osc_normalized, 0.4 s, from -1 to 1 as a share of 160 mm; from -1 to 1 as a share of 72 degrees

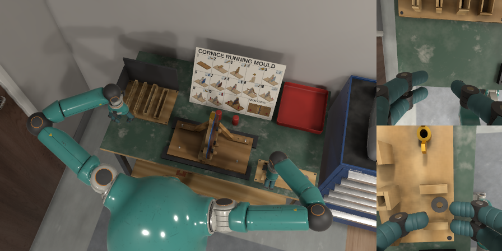R 350 -394 33, 1 -1 -100, -100 -1 -1, 23, tips 0 -20 129, 12 19 131, -12 19 131. L 396 304 177, 0 0 -100, 1 -100 0, 28, tips 0 23 146, 12 -22 147, -12 -22 147. Base. Camera -265 -246 1718, 41 15 -90, 28 -96 -3

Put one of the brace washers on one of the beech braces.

[-0.005, 0.007, -0.136, 0.008, 0.001, -0.006, 0.65, 0.000, 0.000, 0.000, 0.000, 0.000, 0.000, 0.000, 0.000, 0.000, 0.000, 0.000, 0.000, 0.000, 0.000, 0.000, 0.56, 0.000, 0.000, 0.000, 0.000, 0.000, 0.000, 0.000, 0.000, 0.000, 0.000, 0.000, 0.000]
